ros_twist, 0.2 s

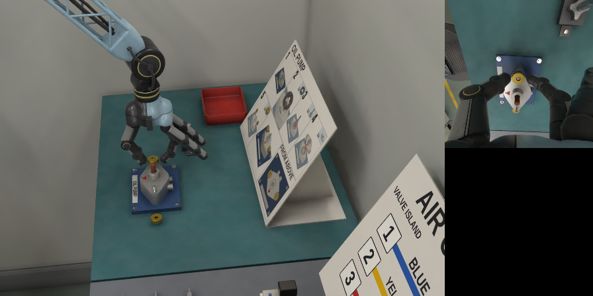R 709 49 72, -1 0 -100, 99 -16 -1, 32, tips 0 -29 175, 30 125 157, 0 26 178, -30 125 157. Camera 538 -1343 1091, 20 79 -58, 96 -26 -3

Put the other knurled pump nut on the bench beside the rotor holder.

twist: {linear: {x: 0.002, y: 0.003, z: 0.000}, angular: {x: 0.00, y: 0.00, z: 0.00}}
gripper: {position: 0.025}
thumb: {thumb_x: 0.000, thumb_y: 0.021, thumb_z: 0.000}
index: {index_x: 0.000, index_y: 0.000, index_z: 0.000}
middle: {middle_x: 0.000, middle_y: -0.027, middle_z: -0.001}
ring: {ring_x: 0.000, ring_y: 0.000, ring_z: 0.000}
